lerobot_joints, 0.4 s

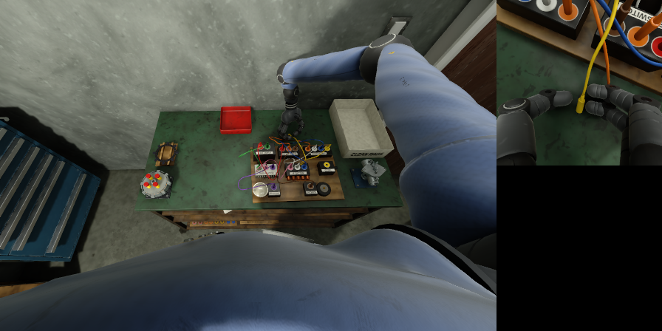R joints 79 17 -123 57 -75 17 19, 785 -254 839, -37 -15 -92, -39 92 0, 22, tips 0 -23 159, 15 22 160, -15 21 160. Torso joints 942. Base. Head 0 62. Camera 124 -5 1738, 46 0 -89, 0 -100 0
{"j1.pos": 78.7, "j2.pos": 17.0, "j3.pos": -123.3, "j4.pos": 57.4, "j5.pos": -75.3, "j6.pos": 17.4, "j7.pos": 18.7, "grip.pos": 14, "thumb_x.pos": 0.0, "thumb_y.pos": -22.7, "thumb_z.pos": 158.8, "index_x.pos": 15.2, "index_y.pos": 21.6, "index_z.pos": 160.4, "middle_x.pos": -15.2, "middle_y.pos": 21.4, "middle_z.pos": 160.3, "t1.pos": 942.1, "forward.pos": 0.0, "left.pos": 0.0, "turn_left.pos": 0.0, "pan.pos": 0.0, "tilt.pos": 62.0}

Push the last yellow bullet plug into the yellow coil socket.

{"j1.pos": 78.3, "j2.pos": 17.6, "j3.pos": -122.3, "j4.pos": 56.8, "j5.pos": -75.1, "j6.pos": 19.2, "j7.pos": 23.8, "grip.pos": 14, "thumb_x.pos": 0.0, "thumb_y.pos": -22.7, "thumb_z.pos": 158.7, "index_x.pos": 15.2, "index_y.pos": 21.1, "index_z.pos": 160.0, "middle_x.pos": -15.2, "middle_y.pos": 21.0, "middle_z.pos": 160.3, "t1.pos": 942.0, "forward.pos": 0.0, "left.pos": -0.1, "turn_left.pos": 0.0, "pan.pos": 0.0, "tilt.pos": 62.0}
